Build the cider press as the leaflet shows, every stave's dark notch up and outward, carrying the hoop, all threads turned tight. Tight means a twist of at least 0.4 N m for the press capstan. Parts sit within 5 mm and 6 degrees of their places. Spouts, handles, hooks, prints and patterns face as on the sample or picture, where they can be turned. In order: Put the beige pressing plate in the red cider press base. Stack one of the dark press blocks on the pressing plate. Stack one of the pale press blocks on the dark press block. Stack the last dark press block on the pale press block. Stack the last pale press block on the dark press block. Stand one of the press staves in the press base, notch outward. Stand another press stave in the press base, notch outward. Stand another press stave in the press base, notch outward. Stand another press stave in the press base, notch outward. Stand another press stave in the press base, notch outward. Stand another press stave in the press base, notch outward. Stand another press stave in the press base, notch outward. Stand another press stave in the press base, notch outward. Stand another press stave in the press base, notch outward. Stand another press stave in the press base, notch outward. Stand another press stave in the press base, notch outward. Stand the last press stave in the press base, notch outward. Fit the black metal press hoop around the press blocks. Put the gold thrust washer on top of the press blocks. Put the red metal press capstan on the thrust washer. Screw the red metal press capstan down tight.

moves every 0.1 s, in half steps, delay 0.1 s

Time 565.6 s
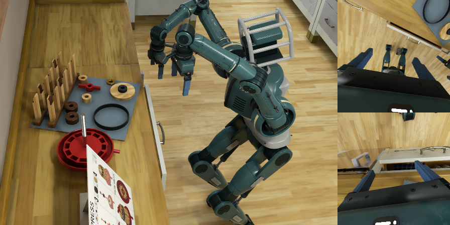C542 R506815679501600500533499406110e554750736 L527746566500600500466500594110e592727556

hold
R500498500 L500496500
R500490500e500490500 L500490500e500490500
R500478500e500478500 L500480500e502476499
R500468500e500466500 L500468500e502464499
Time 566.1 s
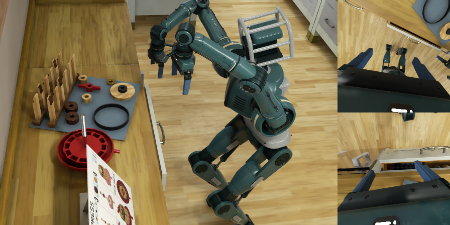C542 R506814679501600500533499406110e554749736 L527744566500600500466500594110e592726556

R500460500e500460500 L500458500e500460500
R500452500e502456499 L500452500e495458503
R500446500e502454499 L500446500e498454517
R500450500e502456499 L500452500e500454512
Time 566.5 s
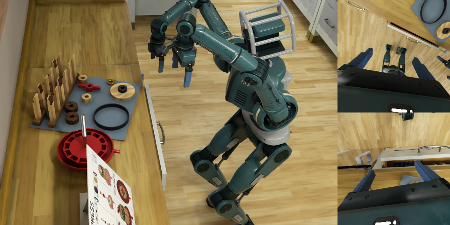C542 R506804679501600500533499406110e554741736 L527735565500600500466500594110e591718557

R500456500e500458500 L501456502e501458502
R500460500e500458500 L500460500e500458500
R500460500e500458500 L499458498e500458504
R500460500e500458500 L500460500e501460497
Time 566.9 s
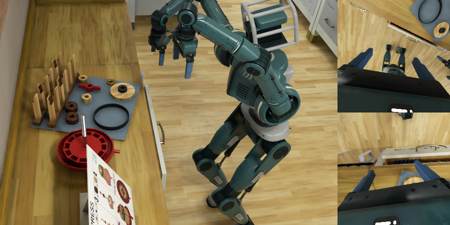C542 R506796679501600500533499406110e554732736 L527726565500600500466500594110e591708558

R500458500e500460500 L500460500e500458500
R500460500e500460500 L499462498e499460498
R500460500e500460500 L500458500e501458502
R500462500e500460500 L500460500e500460496
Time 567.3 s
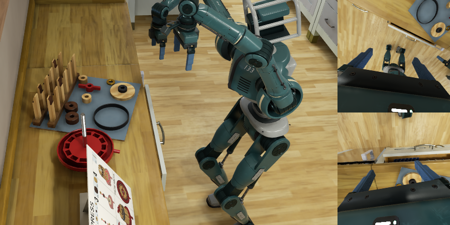C542 R506786679501600500533499406110e555723736 L527716565500600500466500594110e591700558

R500460500e500458500 L500460500e500460496
R500460500e500460500 L500460500e499460498
R500460500e500460500 L500460500e499460498
R500460500e500460500 L500458500e501458502
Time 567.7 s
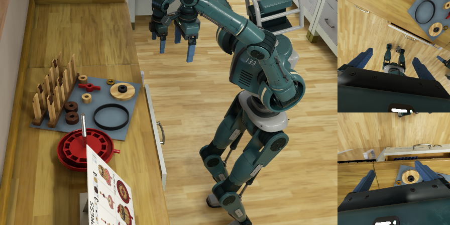C542 R506777679501600500533499406110e555714736 L527707565500600500466500594110e591691558

R500460500e500458500 L500460500e500458500
R500460500e500458500 L500460500e501460497
R500458500e500458500 L500458500e500458500
R500460500e498460501 L500462500e499460491
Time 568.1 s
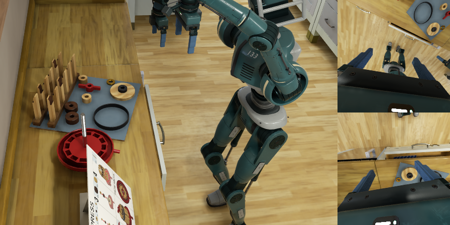C542 R506769679501600500533499406110e554705736 L527700566500600500466500594110e591682558

R500470500e498462501 L500470500e504460486
R500482500e497472499 L500482500e504470491
R500492500 L500492500e501486497
hold
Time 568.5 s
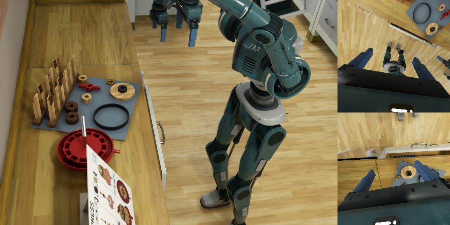C542 R506762679501600500533500406110e554697736 L527693565500600500466500594110e592674556

L500498500
hold
hold
L499498498489494502500
L499498494478490506500e505494509
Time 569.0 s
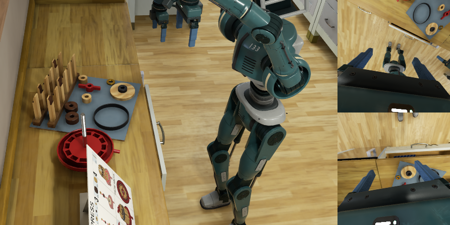C542 R506762679501600500533499406110e554697736 L527693565500600500465500594110e592674556

L498498492468484509500
L498498492462480510500
L498498492465482511500
R500500500 L499498494473488509500
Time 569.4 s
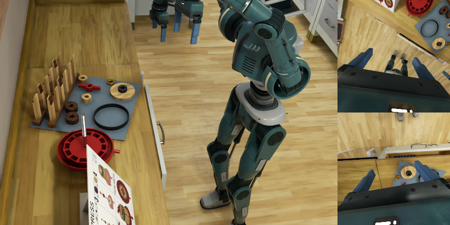C542 R506762679501600500533500406110e554697736 L527693564496597475453520586110e594671560

L500498496487494505500
L499500498497498502500
hold
hold
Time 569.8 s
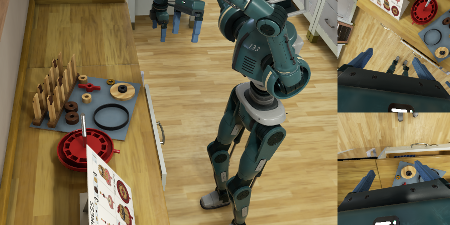C542 R506762679501600500533499406110e554697736 L526692563494594466449526582110e596670563

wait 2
R497500502499500503500
R490500506499500505500
R482500513499500510500
R475502517499498514500e510502510
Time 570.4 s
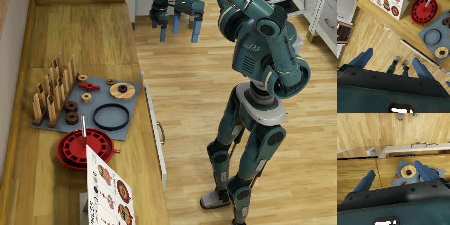C542 R506762680500600499533500406110e555697736 L526692563494594466449526582110e596670563

R470502520498498517500e513502511 Le498502492
R463500524499498522500e515506514
R456498528499496526500e518512519
R451496531498494529500e519514521
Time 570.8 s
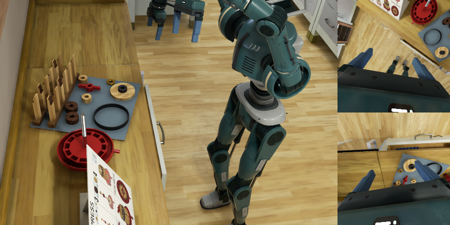C542 R499763684487599498534503406110e557698739 L526692563494594467449526582110e596670562

R448496535500494532500e521518525
R444494535500492535500e524522525
R443492533501488537500e524526525
R442488531503486540500e524526525
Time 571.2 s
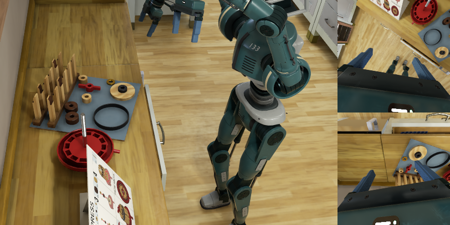C542 R487762691464593496537510408110e562702744 L526692563494594467449526582110e596670562

R443484529504482542500e522532526
R446482522505478544500e523538528
R449480511507476547500e520544526
R453478499508472549500
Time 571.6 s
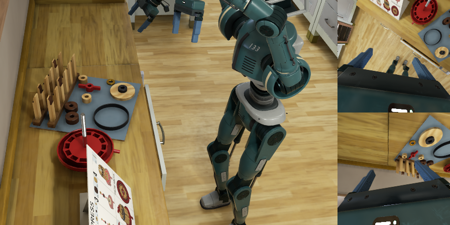C542 R475759697438578491544525414110e567709750 L526692563494594466449526582110e596670562

R459476485509468548500
R468474468512462549500e506550518
R479472452513458550500e502556515
R489468433512456553500e498558513
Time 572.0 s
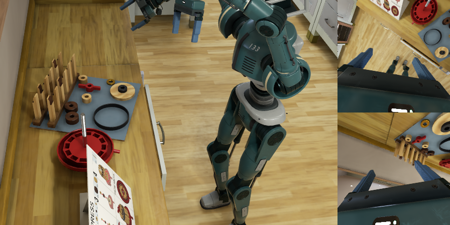C542 R466754694418553477551547428110e569720754 L526692563494594466449526582110e596670562

R496462421508456553500e489554504
R499452419499460549500e482552501
R503444422490464543500
R511446420487462538500
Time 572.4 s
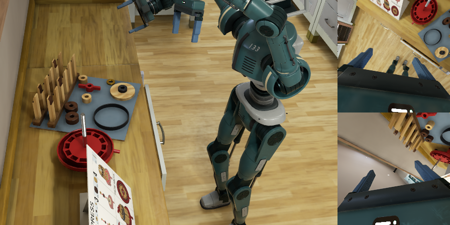C542 R465746678415521452548570447110e567732755 L526692563494594466449526582110e596670562

R524456414490458534500
R538464406495454531500
R548478403502452527500
R557490400508450525500e457528474
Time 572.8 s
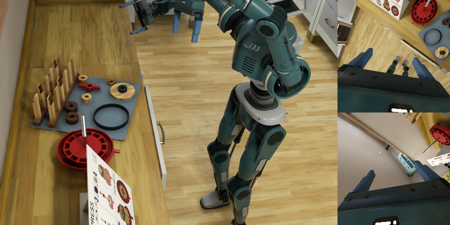C542 R470736659432497427544578455110e560741753 L526692563494594466449526582110e596670562

R566506399516446523500e452530470
R569530404525448520500e455524471 L500500500
R567540412532452519500e453512467
R562552424537456516500e455508466
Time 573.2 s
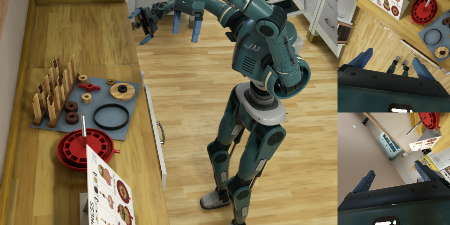C542 R483737638465497406542589481110e551746747 L526692563494594466449526582110e596670562

R555562436541462515500
R544572449547468514500
R531576461552474514500
R518576476554480517500
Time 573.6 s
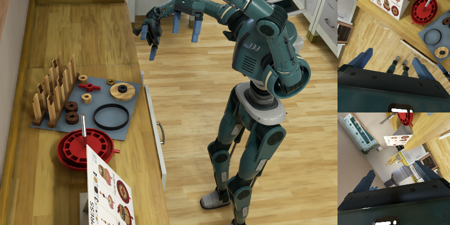C542 R495750624492524403532593520110e541747739 L526692563494594466449526582110e596670561

R503574489555486519500
R488568500555494519500
R475558508556500521500
R463546517554506524500
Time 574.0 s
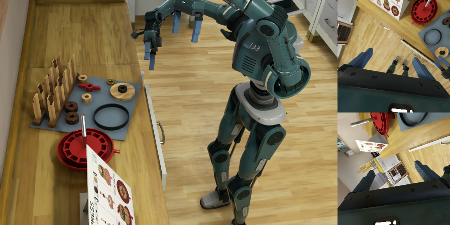C542 R497766621497560420516579559110e533742731 L526692563494594466449526582110e596670561

R456536523552510525500
R451526531550512526500
R447516536548516527500
R447506540547518528500
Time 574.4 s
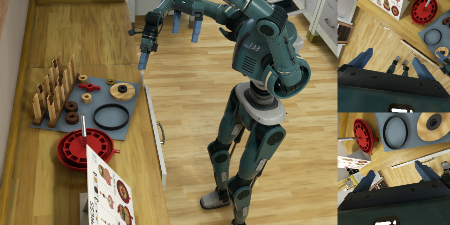C542 R488774626479584449508553584110e527736723 L526692563494594466449526582110e596670561

R446496543547518528500e483464463
R447486545544520528500e486460464
R452476544539520528500e490460467
R459468540533520529500e493466472
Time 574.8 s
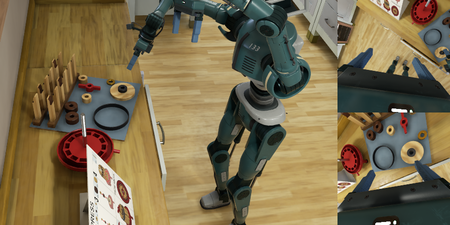C542 R476774635456589484513524596110e523729715 L526692563494594466449526582110e596670562

R464464537529518527500e495470475
R470466531523516524500e497474479
R476468526519514521500
R482472520515510517500
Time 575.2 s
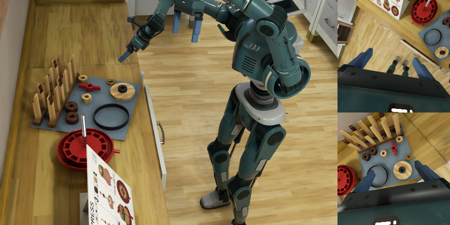C542 R468767643439579509523506597110e522723710 L526692563494594466449526582110e596670562

R486476513512508512500
R493486508507506508500
R498494504
R498498501501500502500
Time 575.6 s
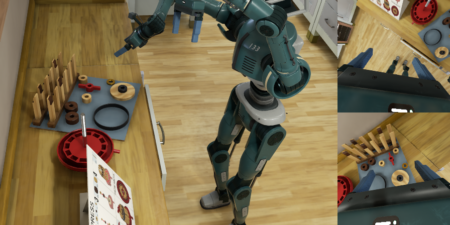C542 R465762646433571520529500596110e522720707 L526692563494594466449526582110e596670562

hold
hold
R502504499499498498500
R502522499500488496500
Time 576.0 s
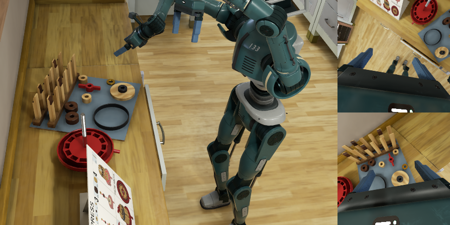C542 R465761646432571520529500596110e522720707 L526692563494594466449526582110e596670562

R499546498500474493500
R498574497500460493500
R498594497499450491460e515538549
R499602498499446494460e520540553
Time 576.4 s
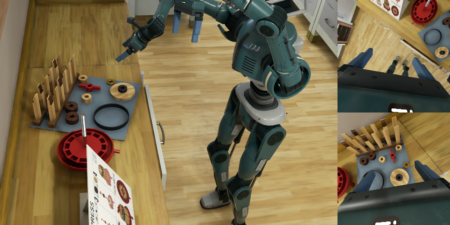C542 R465771645433574508511499599110e523725713 L526692563494594467449526582110e596670562

R500602496497444499460e521546552
R501602495498444504465e522546545 Le500500500
R502596496497446506500e519544537
R501576497498456508500e516534528
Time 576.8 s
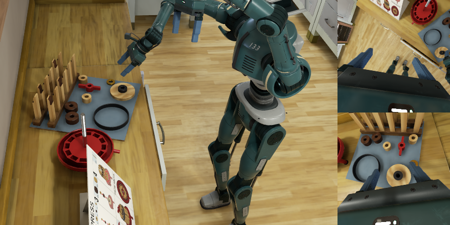C542 R465793645436575480471500596079e527734723 L526692563493594467449526582110e596669561

R499552498498468508500e509518516
R501528497498482504500e507514508
Re502504503
R500500500
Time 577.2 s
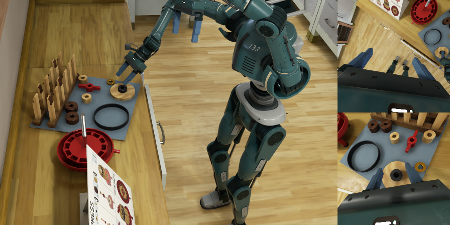C542 R465805644440571463448500585062e529739727 L526692563494594466449526582110e596670562

hold
hold
R501508502501502502500
R503518501
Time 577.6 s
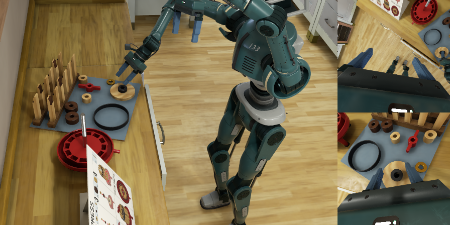C542 R465805644440571463448500585062e530739727 L526692563494594466449526582110e596670562

R503536501
R500548500
R500552500
R500544500
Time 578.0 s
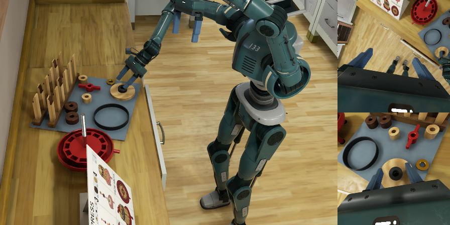C542 R465812644439571464448500586062e529743726 L526692563494594466449526582110e596670562

R500530500
R500516500
R500506500
hold
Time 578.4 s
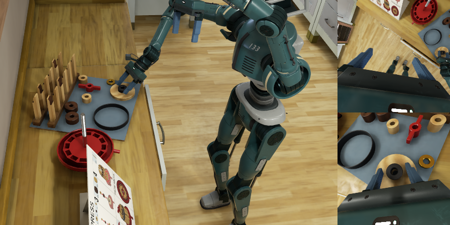C542 R465819644439571464448500586062e529747725 L526692563494594466449526582110e596670562

hold
R500500500500500500460
R500500500500500500460
R500500500500500500460
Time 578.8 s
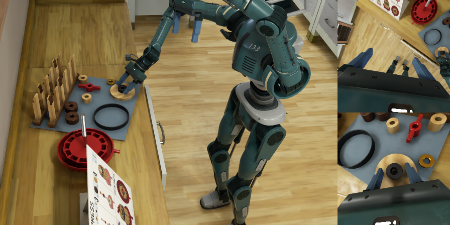C542 R465819644439571464448500586056e529747725 L526692563494594466449526582110e596670562

R500500500500500500460
R500500500500500500460
R500500500500500500490
R500500500500500500490
R500500500500500500490
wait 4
R500488500e498486501
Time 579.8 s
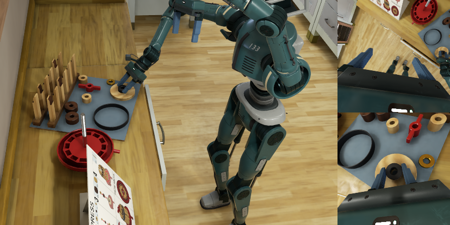C542 R465819644439571464448500586043e529747725 L526692563494594466449526582110e596670562

R500474500
R499450494
R499432487498498501500
R498412464498494501500
